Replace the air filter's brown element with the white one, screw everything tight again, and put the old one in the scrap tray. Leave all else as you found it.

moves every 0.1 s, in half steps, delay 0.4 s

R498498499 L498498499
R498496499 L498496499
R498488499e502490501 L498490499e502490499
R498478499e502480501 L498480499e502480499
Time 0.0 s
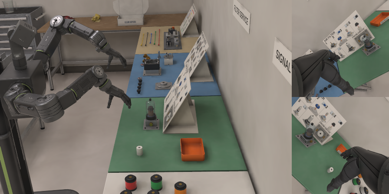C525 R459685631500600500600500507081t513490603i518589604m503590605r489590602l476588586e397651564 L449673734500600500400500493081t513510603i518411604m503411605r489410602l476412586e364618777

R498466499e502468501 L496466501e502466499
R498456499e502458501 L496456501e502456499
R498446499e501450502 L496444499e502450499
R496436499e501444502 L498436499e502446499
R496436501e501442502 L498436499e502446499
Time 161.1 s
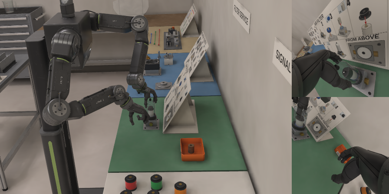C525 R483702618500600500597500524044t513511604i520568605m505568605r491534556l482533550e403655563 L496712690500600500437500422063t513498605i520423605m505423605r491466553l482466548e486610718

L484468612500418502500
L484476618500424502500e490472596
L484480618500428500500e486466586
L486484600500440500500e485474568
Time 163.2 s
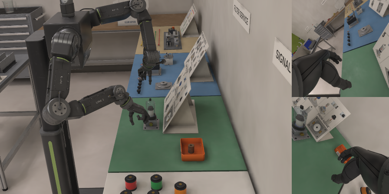C525 R483702618500600500597500524044t513511604i520568605m505568605r491534556l482533550e403655563 L493692723500600500545500411063t513498605i520423605m505423605r492466555l482466549e484591743

hold
hold
hold
hold
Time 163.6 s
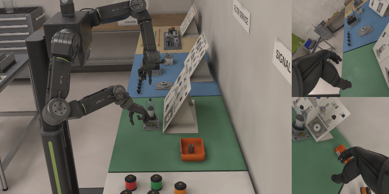C525 R483702618500600500597500524044t513511604i520568605m505568605r491534556l482533550e403655563 L493692723500600500545500411063t513498605i520423605m505423605r492466555l482466549e484591743

done
